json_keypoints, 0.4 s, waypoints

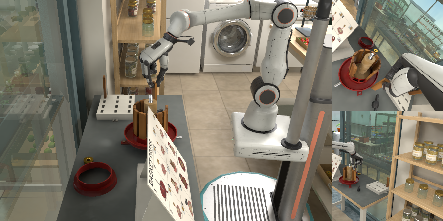R 558 102 227, 0 -1 -100, 85 52 0, 0, tips 21 52 176, 23 79 178, 9 64 90, -15 61 80, -31 60 72. Base. Camera 388 1469 870, 7 -87 -49, -99 -10 2
{"arm": {"points": [557.9, 102.8, 347.0, 549.8, 96.3, 227.1, 566.8, 106.7, 227.0], "thumb": [21.3, 51.7, 176.4], "index": [22.8, 79.0, 178.5], "middle": [9.1, 63.7, 89.9], "ring": [-14.7, 61.3, 79.5], "little": [-31.1, 59.7, 72.1]}, "base": [0.0, 0.0, 0.000]}

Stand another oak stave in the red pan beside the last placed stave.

{"arm": {"points": [506.5, 174.0, 344.4, 499.0, 168.6, 224.3, 514.9, 180.8, 224.5], "thumb": [22.3, 61.2, 173.9], "index": [24.1, 69.3, 175.4], "middle": [9.1, 63.6, 89.6], "ring": [-15.0, 61.8, 79.1], "little": [-30.4, 59.7, 72.1]}}
